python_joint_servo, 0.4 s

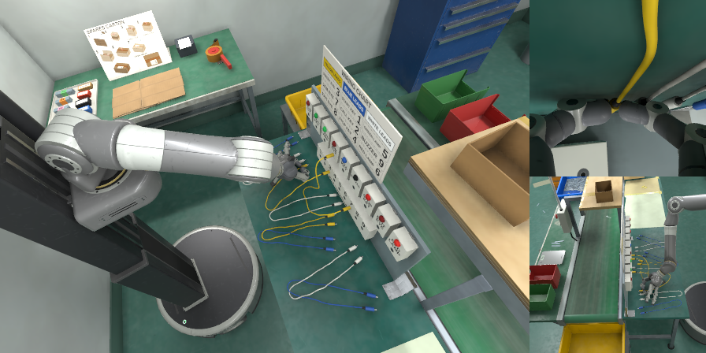R joints 35 98 30 95 -2 -51 -113, 663 27 760, 73 15 -66, -9 99 12, 6, tips 0 -19 158, 30 126 156, 0 11 160, -30 125 157. Torso joints 985. Base. Camera 287 -576 1781, 17 53 -83, 87 -48 -13
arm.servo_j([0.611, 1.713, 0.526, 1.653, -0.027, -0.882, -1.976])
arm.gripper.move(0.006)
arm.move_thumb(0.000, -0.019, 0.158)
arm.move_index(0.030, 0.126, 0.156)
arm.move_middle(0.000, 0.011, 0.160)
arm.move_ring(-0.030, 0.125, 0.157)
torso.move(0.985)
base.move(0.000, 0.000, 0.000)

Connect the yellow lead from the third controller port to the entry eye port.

arm.servo_j([0.630, 1.664, 0.523, 1.743, 0.007, -0.929, -1.977])
arm.gripper.move(0.000)
arm.move_thumb(0.000, -0.014, 0.156)
arm.move_index(0.030, 0.119, 0.162)
arm.move_middle(0.000, 0.003, 0.156)
arm.move_ring(-0.030, 0.117, 0.163)
